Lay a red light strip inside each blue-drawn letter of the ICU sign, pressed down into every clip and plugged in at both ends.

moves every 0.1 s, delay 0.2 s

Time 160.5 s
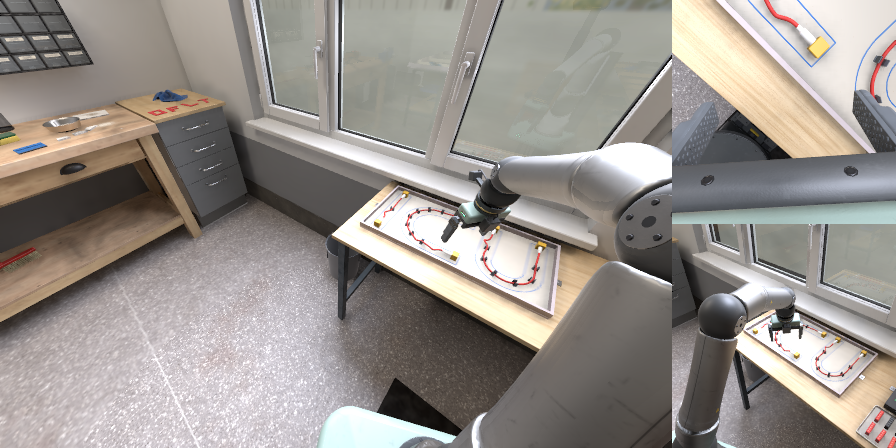C542 R590619368499598520598498517110e566528279

R525489440495516502500
R526490440495516502500
R525490439494516501500
R525490439494516501500
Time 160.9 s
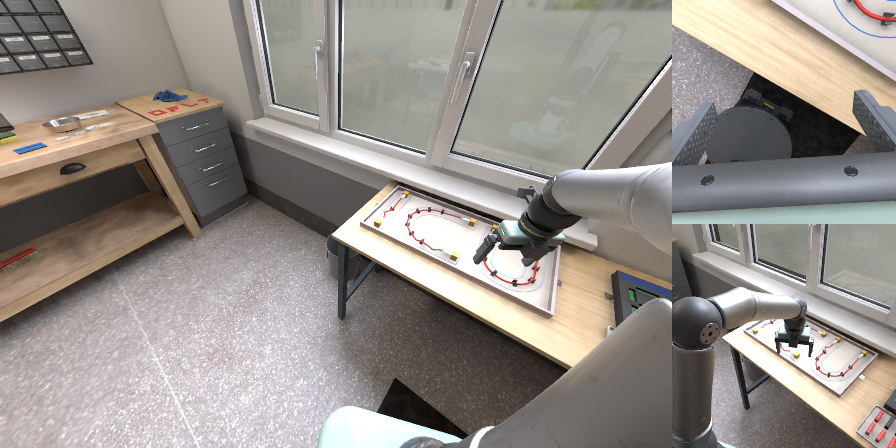C542 R601614341499599513600502493110e558522265

R525489439495516501500
R526490440495516501500
R525490443495515500500
R520492453495512500500
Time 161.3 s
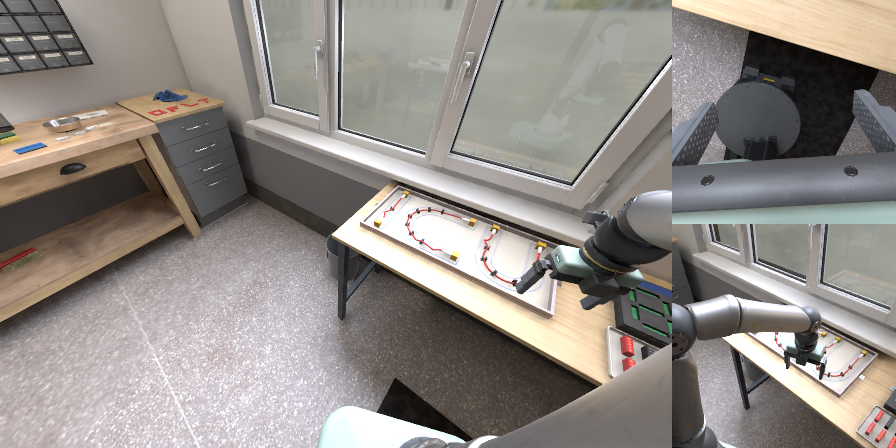C542 R612610314500600506595502468110e550519255

R514494466496509500500
R508497482
R503499494499501500500
R501500500
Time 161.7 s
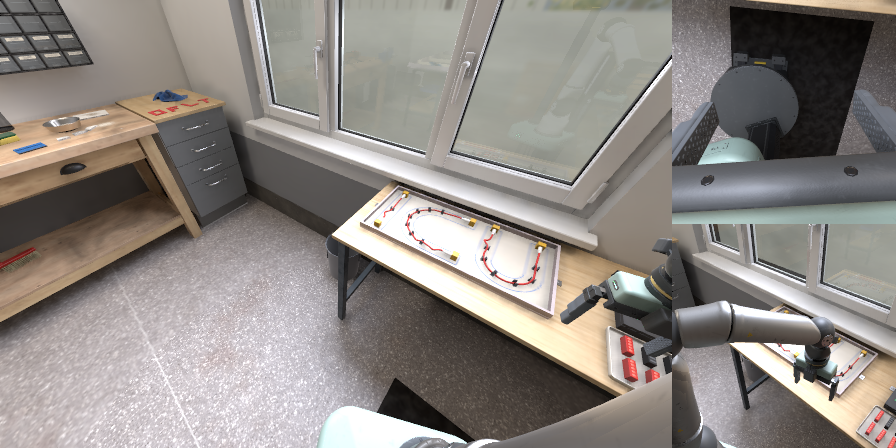C542 R619607296500600500588500453110e546519251

hold
hold
hold
hold
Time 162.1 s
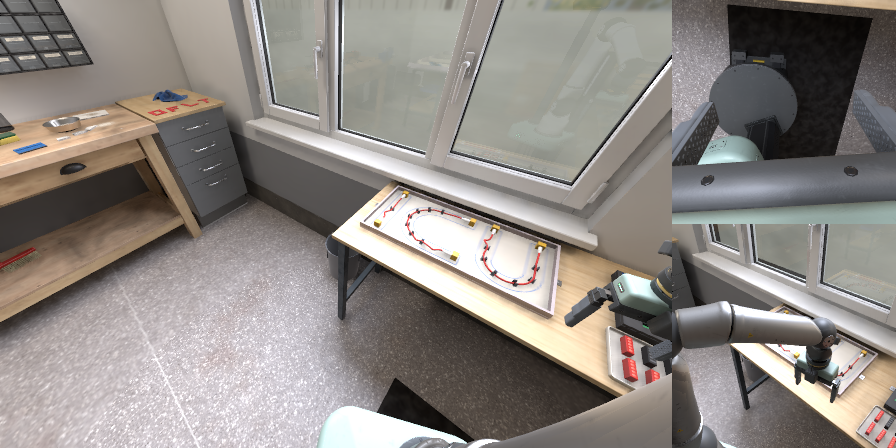C542 R619606295500600500588500453110e546519251

hold
hold
hold
hold
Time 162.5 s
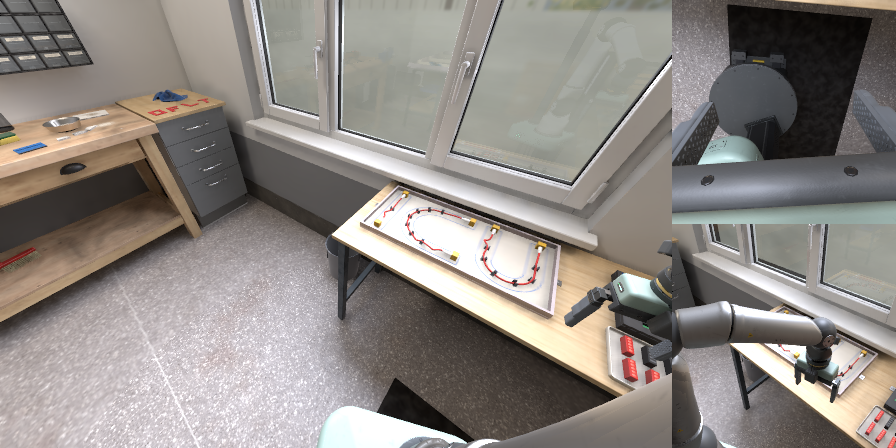C542 R619607296500600500588500453110e546519251

hold
hold
hold
hold
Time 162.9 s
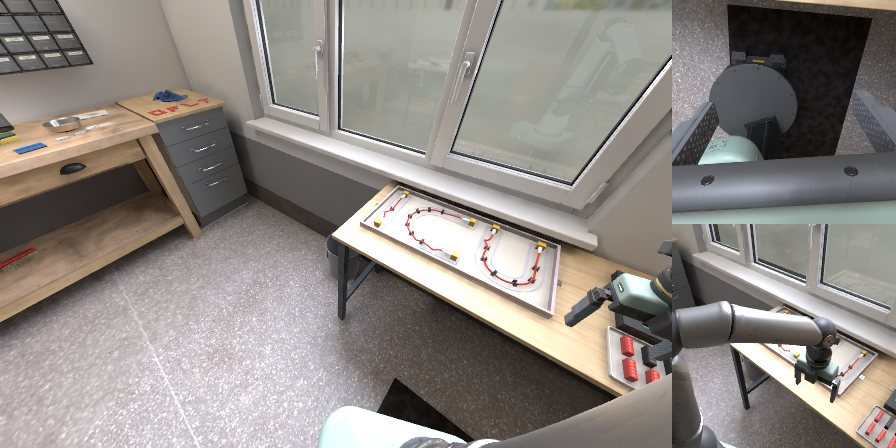C542 R619607296500600500588500453110e546519251

done
